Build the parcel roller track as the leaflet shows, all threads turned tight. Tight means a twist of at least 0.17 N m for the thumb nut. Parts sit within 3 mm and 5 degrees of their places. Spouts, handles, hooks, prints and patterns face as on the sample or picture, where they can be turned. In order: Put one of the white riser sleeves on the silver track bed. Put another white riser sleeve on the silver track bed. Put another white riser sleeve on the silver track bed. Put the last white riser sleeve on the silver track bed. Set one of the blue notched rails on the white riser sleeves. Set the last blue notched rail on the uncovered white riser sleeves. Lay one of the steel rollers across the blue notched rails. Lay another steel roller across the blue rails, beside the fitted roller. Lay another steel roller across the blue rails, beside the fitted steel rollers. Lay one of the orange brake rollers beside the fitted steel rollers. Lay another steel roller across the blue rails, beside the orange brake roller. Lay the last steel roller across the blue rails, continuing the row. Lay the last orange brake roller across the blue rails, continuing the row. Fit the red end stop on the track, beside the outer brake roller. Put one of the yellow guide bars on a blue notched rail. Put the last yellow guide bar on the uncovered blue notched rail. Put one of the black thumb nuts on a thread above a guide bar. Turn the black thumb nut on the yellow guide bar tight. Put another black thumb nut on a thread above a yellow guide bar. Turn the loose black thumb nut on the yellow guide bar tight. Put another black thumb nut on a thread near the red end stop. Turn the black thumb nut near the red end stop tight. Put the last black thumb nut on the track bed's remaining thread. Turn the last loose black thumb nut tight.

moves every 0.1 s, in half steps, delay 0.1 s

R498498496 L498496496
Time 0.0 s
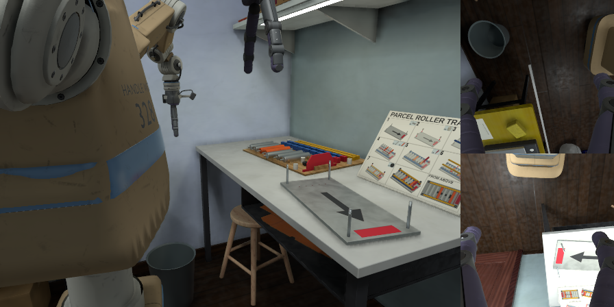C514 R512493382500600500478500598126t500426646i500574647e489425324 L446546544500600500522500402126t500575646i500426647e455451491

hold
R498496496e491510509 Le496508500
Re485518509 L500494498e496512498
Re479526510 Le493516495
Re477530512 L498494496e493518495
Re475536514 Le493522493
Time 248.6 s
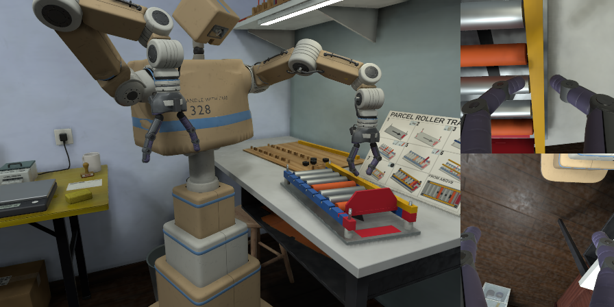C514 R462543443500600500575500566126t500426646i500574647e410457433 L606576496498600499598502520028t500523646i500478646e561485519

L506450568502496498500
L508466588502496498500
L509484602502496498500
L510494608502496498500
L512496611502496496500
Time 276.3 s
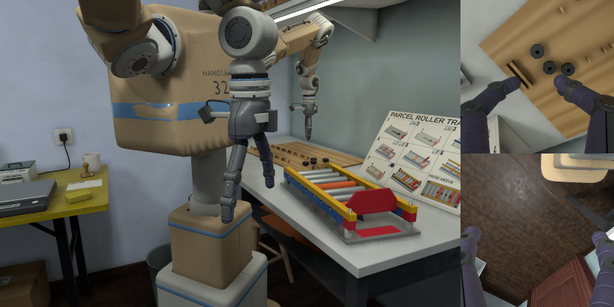C514 R507543365500600500550500587126t500426646i500574647e470447334 L586566598500600500512500599038t500527646i500473646e580459555

hold
L496508502
L496516500
L494528501
L492540501
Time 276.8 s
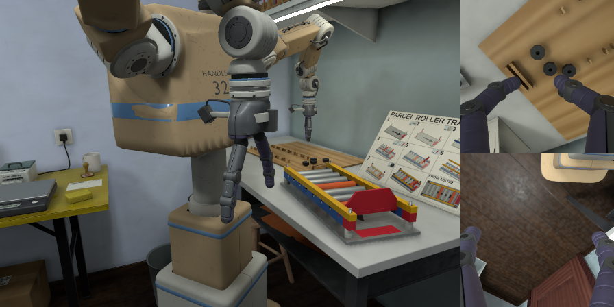C514 R507543365500600500550500587126t500426646i500574647e470446334 L585569598500600500512500599038t500527646i500473646e579461556

L492546503
L492544503
L492532503
L496520500
L496510498500498500500
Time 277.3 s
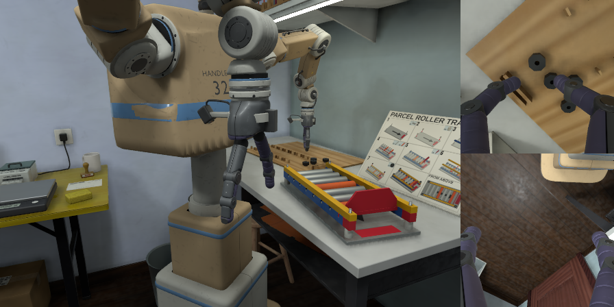C514 R507543365500600500550500587126t500426646i500574647e470446334 L584580599500600500512500599038t500527646i500473646e579468560

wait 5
L498496500
hold
hold
L496506500
L498520500
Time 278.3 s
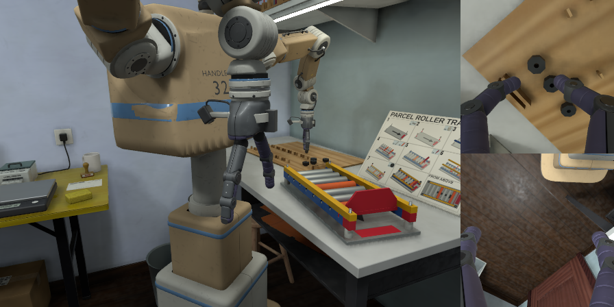C514 R506543365500600500550500587126t500426646i500574647e470446334 L584582599500600500511500599038t500527646i500473646e579470561

L498536500
L498546498500500498500
L498546498
L498540498
L498528498
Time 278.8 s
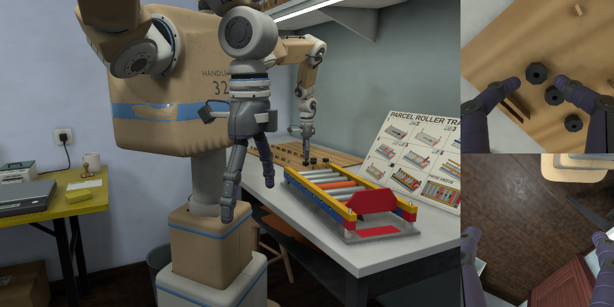C514 R507543365500600500550500587126t500426646i500574647e470446334 L584592599500600500512500599038t500527646i500473646e576477565

L498520498t500496500i500504500
L498512500
L498506500t500496500
Lt500496500i500504500
Lt500496501i500504501
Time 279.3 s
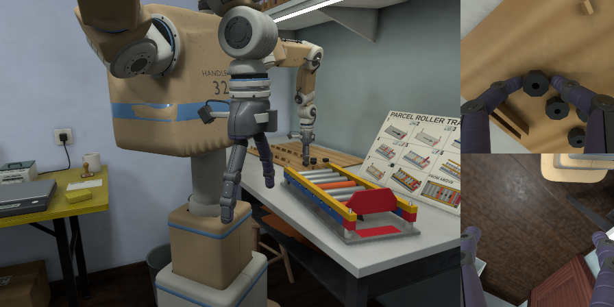C514 R506543365500600500550500587126t500426646i500574647e470446334 L584598599500600500512500599031t500524646i500476646e575481567

Lt500496501
Lt500495500i500504500
Lt500497498i500505498
Lt500493497i500512496
L498496500t500490496i500517494
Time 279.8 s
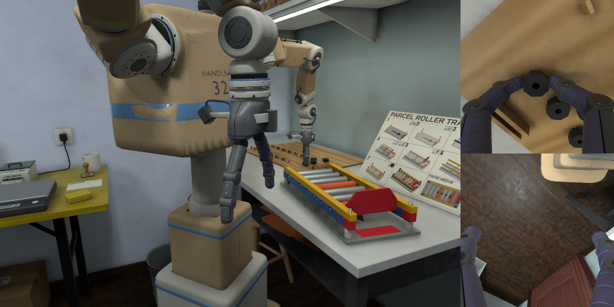C514 R506543365500600500550500587126t500426646i500574647e470446334 L584598599500600500512500599026t500520646i500478647e575481567

L498486500
L498470498t500489497
L498450496t500489496
L498430498
L496414500
